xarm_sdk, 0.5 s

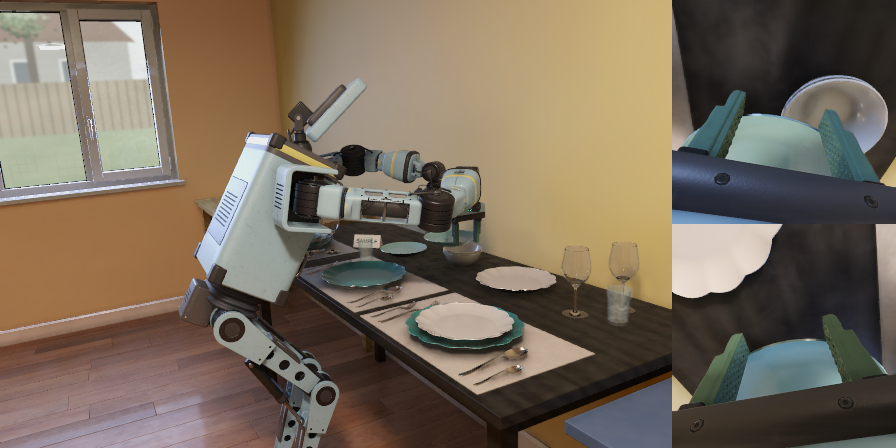R 605 -200 128, 2 6 -100, -100 3 -1, 65. L 612 -10 129, -1 -6 -100, 100 -2 0, 65. Base. Camera -387 -1635 566, 35 92 -21, 93 -37 -7
right.set_servo_cartesian([605.1, -199.8, 128.1, -179.2, 3.5, -91.6])
right.set_gripper_position(504)
left.set_servo_cartesian([611.6, -10.5, 129.1, -179.7, 3.3, 88.6])
left.set_gripper_position(502)
base.move(0.0, 0.0, 0.0)

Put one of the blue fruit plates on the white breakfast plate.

right.set_servo_cartesian([602.8, -191.5, 130.9, -179.3, 4.9, -90.7])
right.set_gripper_position(497)
left.set_servo_cartesian([608.8, -20.4, 131.5, -180.2, 4.7, 88.5])
left.set_gripper_position(495)
base.move(-35.2, -65.6, -13.8)
